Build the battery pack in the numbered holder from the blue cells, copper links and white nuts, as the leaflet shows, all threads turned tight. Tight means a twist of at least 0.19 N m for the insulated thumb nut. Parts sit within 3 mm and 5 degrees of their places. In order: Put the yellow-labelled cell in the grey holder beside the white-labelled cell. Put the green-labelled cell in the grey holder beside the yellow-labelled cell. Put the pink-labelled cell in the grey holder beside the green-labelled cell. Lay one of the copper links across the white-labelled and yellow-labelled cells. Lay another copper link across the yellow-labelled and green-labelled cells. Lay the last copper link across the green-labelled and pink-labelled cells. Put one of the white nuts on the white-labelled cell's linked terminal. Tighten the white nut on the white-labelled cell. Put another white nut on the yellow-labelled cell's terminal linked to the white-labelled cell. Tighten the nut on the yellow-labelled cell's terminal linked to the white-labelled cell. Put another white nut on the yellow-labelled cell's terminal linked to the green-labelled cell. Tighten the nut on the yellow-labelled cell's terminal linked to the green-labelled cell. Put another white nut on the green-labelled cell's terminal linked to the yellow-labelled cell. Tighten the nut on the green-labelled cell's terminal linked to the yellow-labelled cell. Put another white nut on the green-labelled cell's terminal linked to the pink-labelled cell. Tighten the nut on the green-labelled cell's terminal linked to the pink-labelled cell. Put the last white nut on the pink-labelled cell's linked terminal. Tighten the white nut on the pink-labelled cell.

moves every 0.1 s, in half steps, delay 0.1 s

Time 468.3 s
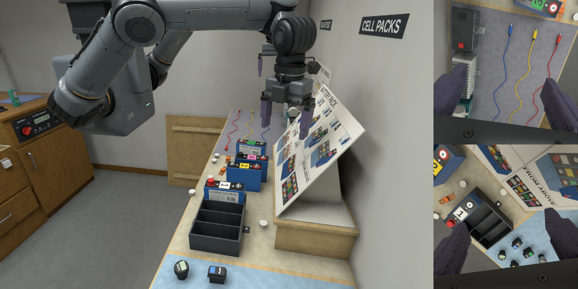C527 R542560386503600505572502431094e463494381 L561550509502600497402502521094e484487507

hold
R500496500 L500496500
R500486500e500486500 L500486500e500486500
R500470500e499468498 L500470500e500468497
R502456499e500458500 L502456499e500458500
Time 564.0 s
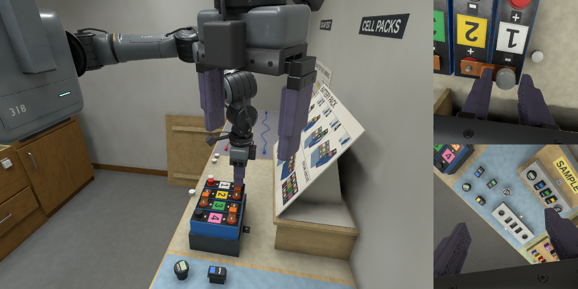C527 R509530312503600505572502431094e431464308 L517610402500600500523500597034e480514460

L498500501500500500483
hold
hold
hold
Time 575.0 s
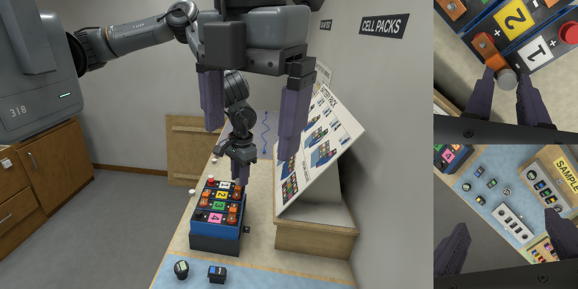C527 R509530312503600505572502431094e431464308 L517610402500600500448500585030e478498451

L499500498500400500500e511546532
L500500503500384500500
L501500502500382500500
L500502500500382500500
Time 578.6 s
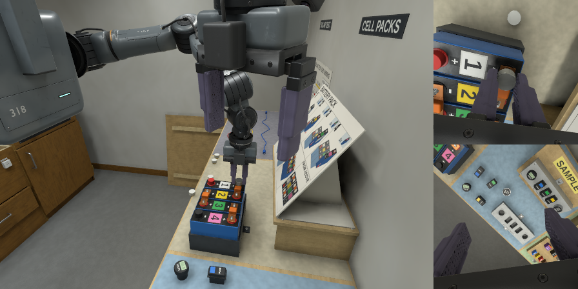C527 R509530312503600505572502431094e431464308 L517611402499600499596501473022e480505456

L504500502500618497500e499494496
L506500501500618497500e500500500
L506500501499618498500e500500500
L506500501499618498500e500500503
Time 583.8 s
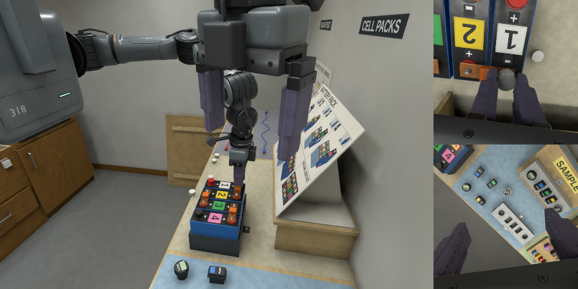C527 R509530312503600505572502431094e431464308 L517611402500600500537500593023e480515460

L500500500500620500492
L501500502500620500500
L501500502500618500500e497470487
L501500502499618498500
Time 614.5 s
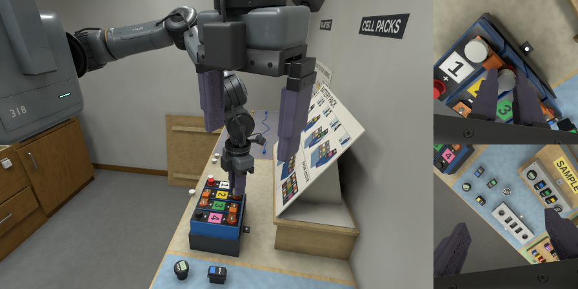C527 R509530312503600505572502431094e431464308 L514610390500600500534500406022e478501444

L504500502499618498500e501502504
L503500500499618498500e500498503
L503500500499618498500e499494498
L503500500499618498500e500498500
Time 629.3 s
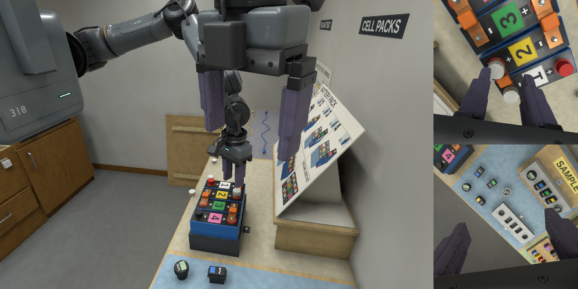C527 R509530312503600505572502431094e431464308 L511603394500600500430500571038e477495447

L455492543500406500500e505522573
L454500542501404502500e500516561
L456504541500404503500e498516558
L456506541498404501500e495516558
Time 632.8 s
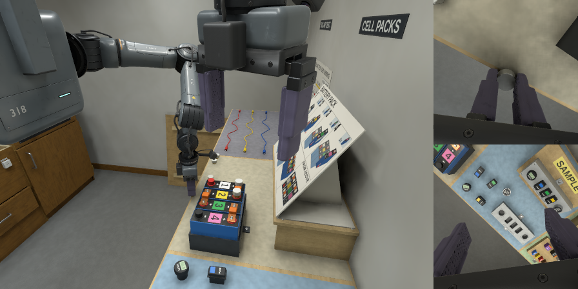C527 R509530312503600505572502431094e431464308 L476639426500600500514500401022e473529487

hold
hold
L502476499500498500500
L502448496500494500500
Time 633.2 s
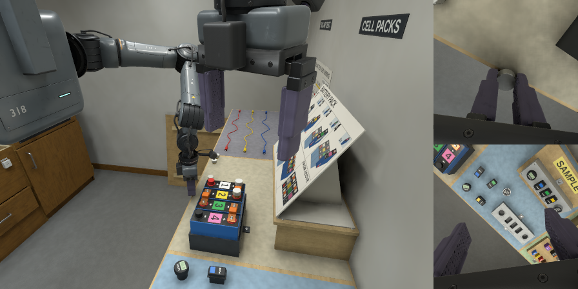C527 R509530312503600505572502431094e431464308 L476638426500600500514500401022e473529487

L504424492500480500500
L507410487500464500500e501454504
Re501500502 L512408477501438502500e505452493
L516418469501416502500e509454483
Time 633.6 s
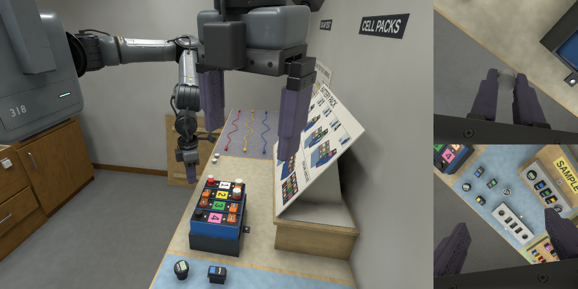C527 R509530312503600505572502431094e431464308 L477621423501600500534499406022e473521489

L517436463500406500500e511454468
L520452461500402500500e511460463
L520464461500398500500e511464463
L520472461498400501500e509464460
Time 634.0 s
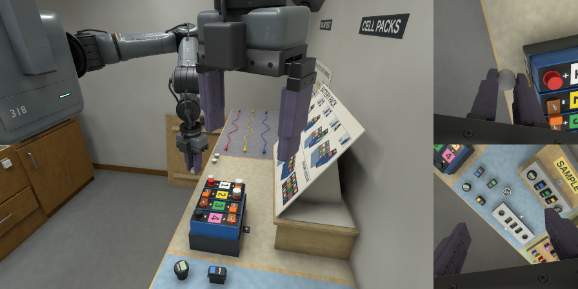C527 R509530312503600505572502431094e431465308 L481607415501600500588500452022e475511483

L520478461498400501500e507470461
L518482462500400500500e507486461
L518486462500398500500e506484459
L520488461500398500500e506486459
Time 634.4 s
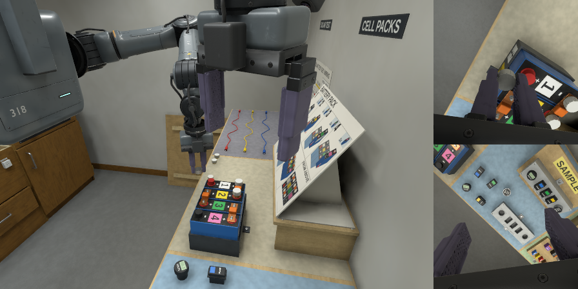C527 R509530312503600505572502431094e431465308 L485603407500600500597500526022e477505475

L521490463500400500500
L518496462500402500500e507508464
L517508466500408500500e504498461
L516518469500420500500
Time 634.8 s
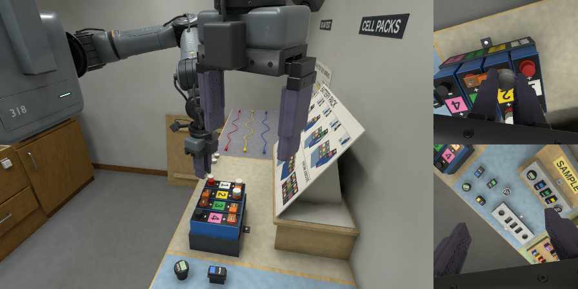C527 R509530312503600505572502431094e431464308 L490601399500600501553500585022e479505466

L509528480499446498500
L504534489499470498500
L502522496
hold
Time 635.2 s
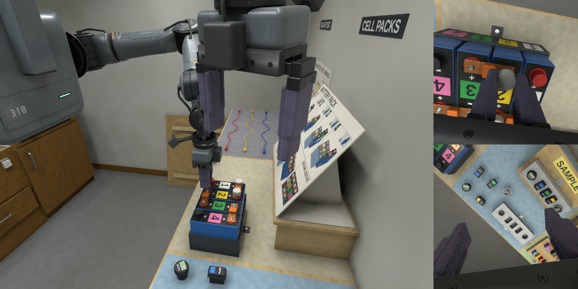C527 R509530312503600505572502431094e431465308 L492608395500600500520500598022e480509461

L501500502500500500500
hold
hold
L503504500500502500500
L506508501498504501500
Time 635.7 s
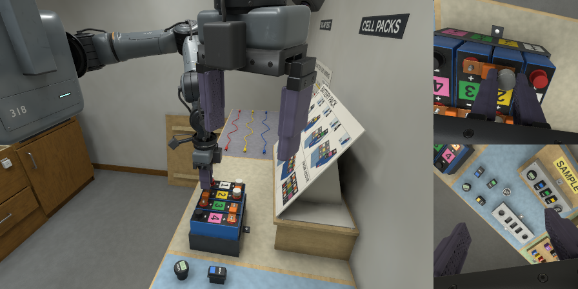C527 R509530312503600505572502431094e431465308 L492608395500600500520500598022e480509461

L503512500498506501500
L501512502500514500500
L500508500500554500500e499488493
L500504500500596500500e497472484
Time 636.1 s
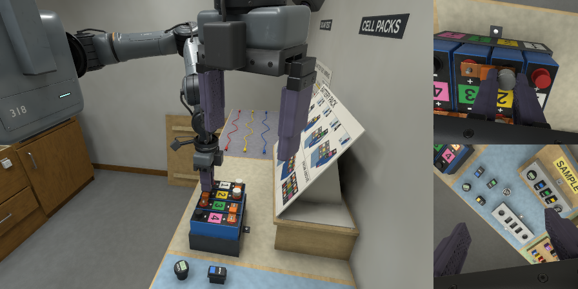C527 R509530312503600505572502431094e431465308 L493610395499600500531500595022e480510461

L500504500502614499500
L501504502502618499500
L501504502500620500500e496472485
L501504502500620500500
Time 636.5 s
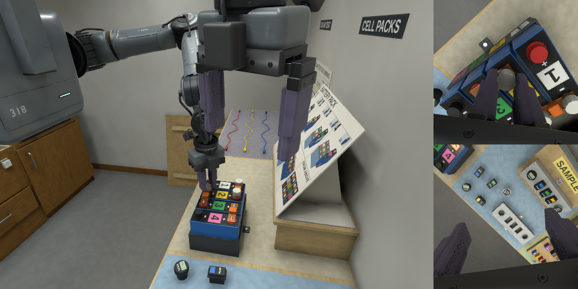C527 R509530312503600505572502431094e431465308 L492610395499600500592501540022e479505458

L501504502499620498500
L504504502499620498500e493470485
L504504502502620499500
L504504502500620497500e496486488
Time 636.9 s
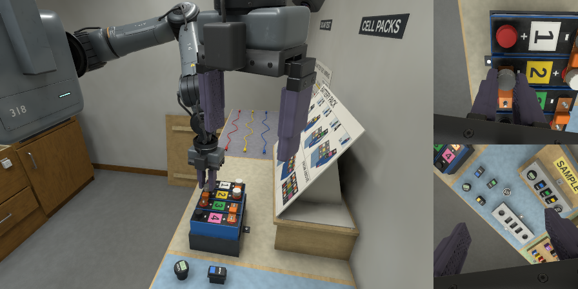C527 R509530312503600505572502431094e431464308 L492610395499600500582501443022e478496453

L504504502500620497500e499498496
L506504501500620497504e500500497
L506504501499618498500e501504502
L506504501499620498500e500500500
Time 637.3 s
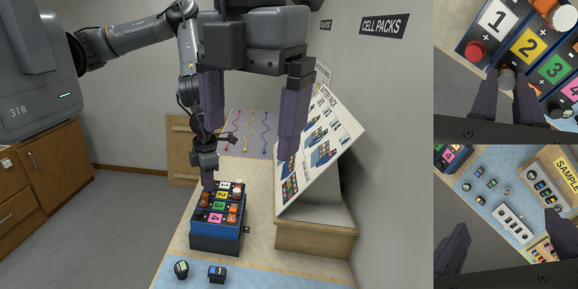C527 R509530312503600505572502431094e431464308 L492610395500600500518500402022e478496453

L506504498499620498500e501504502
L506504498499620498500e501504502
L506504498499620498500e500500500
L505504496499620498500e501504502
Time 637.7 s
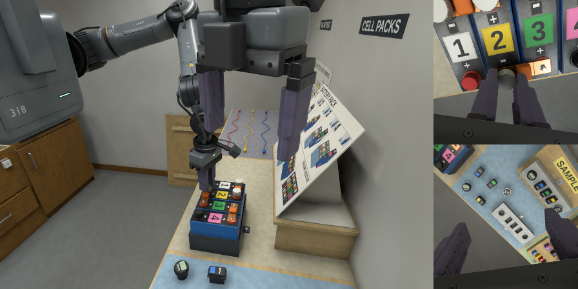C527 R509530312503600505572502431094e431464308 L492610395499600500434500425022e478496453

L505504496499618498500
L505504496497620500500e501504502
L503504498497620500500e502508506
L502504496497620500500e501504502
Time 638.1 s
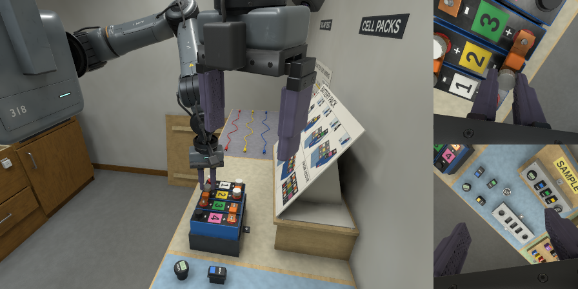C527 R509530312503600505572502431094e431464308 L492610395500600500400500504022e478496453

L502504496497620500500e501504502
L500504497499620498500e499498496
L500504497499620498500
L500504497500612500500
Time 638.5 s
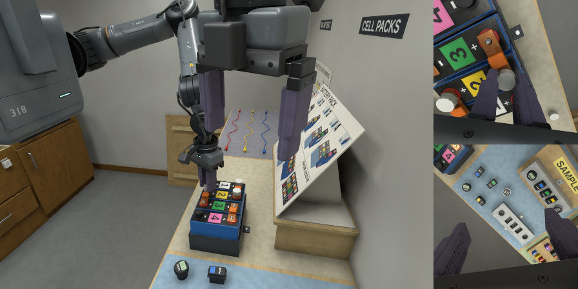C527 R509530312503600505572502431094e431465308 L493610395500600500450500587022e477494452

L500504497500570500500
hold
L500504500500504500500
hold
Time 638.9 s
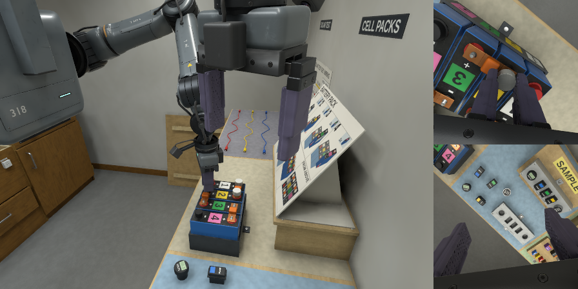C527 R509530312503600505572502431094e431465308 L493610395500600500479500598022e476492450

L500500500
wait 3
L500500500500500500510
L500500500500500500508
hold
hold
L500500500500496500500
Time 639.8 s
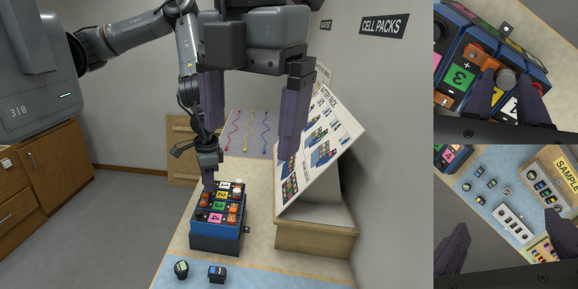C527 R509530312503600505572502431094e431464308 L493610395500600500479500598032e476492450

L499502498500460500500
L500502497500414500500e510532522
L502502499500390500500e515550534
L501502502500382500500
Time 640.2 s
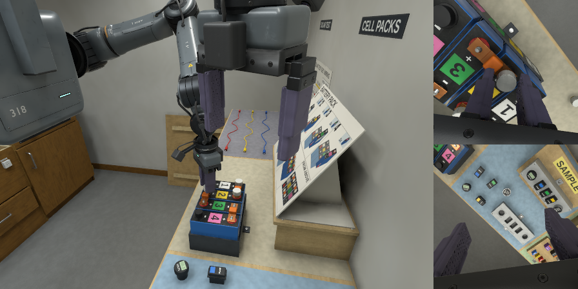C527 R509530312503600505572502431094e431465308 L492610395500600500449500586030e477495452

L501500502500382500500
L500500500500382500500
L500500500500382500500
L500500500500382500500
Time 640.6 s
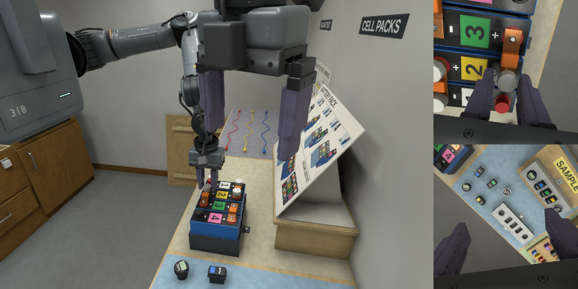C527 R509530312503600505572502431094e431464308 L493610395500600499401500514030e479504458

L500500500500380500500e501512504
L500500500500380500500
L500500500500382500500
L500500500500382500500
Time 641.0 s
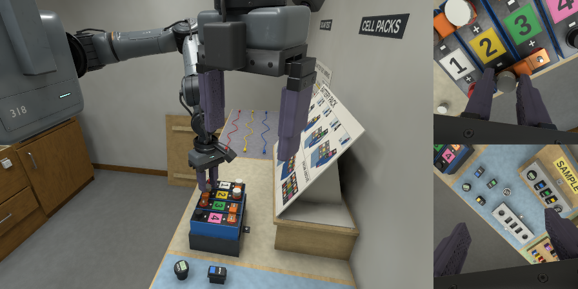C527 R509530312503600505572502431094e431465308 L493610395500600499427500431030e480509460

L500500500500382500500e501516504
L500500500500382500500e500498497
L500500500501382502500e500494497
L500500500501382502500e500498497
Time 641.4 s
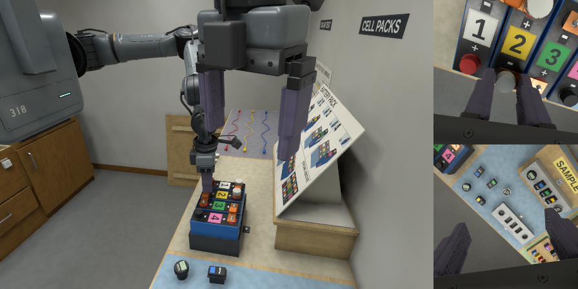C527 R509530312503600505572502431094e431464308 L493610395501600500508500400030e480512462

L500500500500382500500e500498500
L502498499500382500500e500496500
L498500501500380500500e500496500
L498500501500382500500
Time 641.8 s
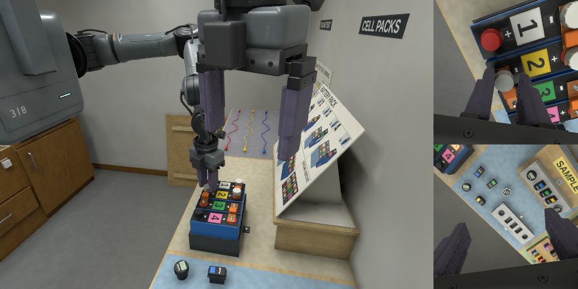C527 R509530312503600505572502431094e431465308 L493610395500600500583500444030e480512461

L500500500500382500500e500500500
L500502500501382502500e500498497
L502498499500382500500e499492493
L500500500500380500487
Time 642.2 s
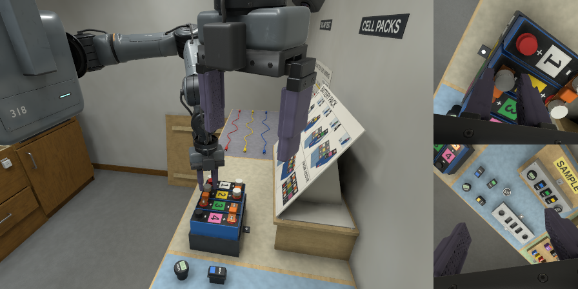C527 R509530312503600505572502431094e431465308 L493610395500600500592500540030e480512461

L500500500500380500500e501518507
L498502501500388500500
L500498500500464500500
L500498500500556500500e499484493
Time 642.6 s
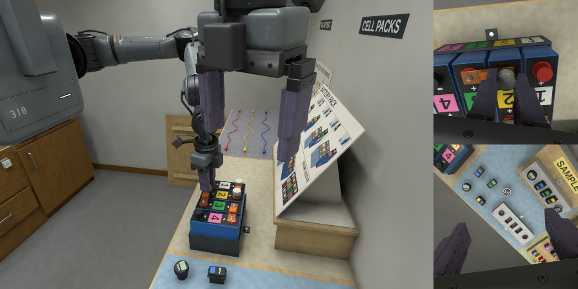C527 R509530312503600506572502431094e431465309 L493610395500600500538500593023e480515462

L500500500500606500500
L500500500500618500492
L501500502500620500500e498470491
L501500502500618500500
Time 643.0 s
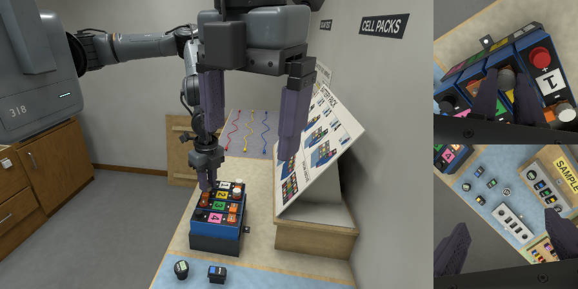C527 R509530312503600505572502431094e431465308 L492610395500600500585500553023e480511461

L501500502500618500500
L503500500500618500500e496468485
L504500502502618499500
L504500502502620499500
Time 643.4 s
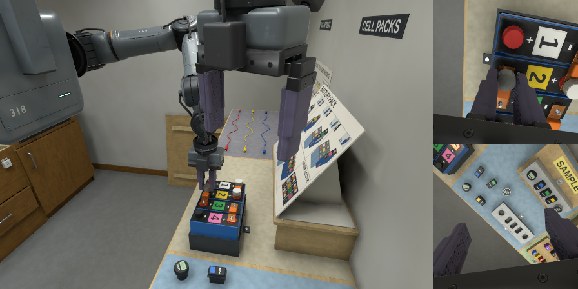C527 R509530312503600505572502431094e431464308 L492610395500600500594500467023e479505458

L504500502499620498500e493468482
L504498502499618498500
L506498501500618497500
L504498499500618497500e497488493
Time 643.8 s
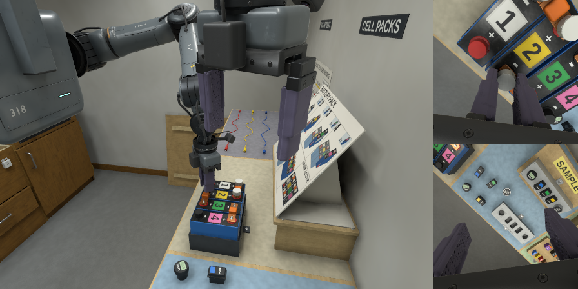C527 R509530312503600505572502431094e431464308 L492610395499600500533500405023e478498455

L504498499499618498500
L504500499499618498500e499496498
L504498499499618498500e501502504
L504498499499618498500e500500503
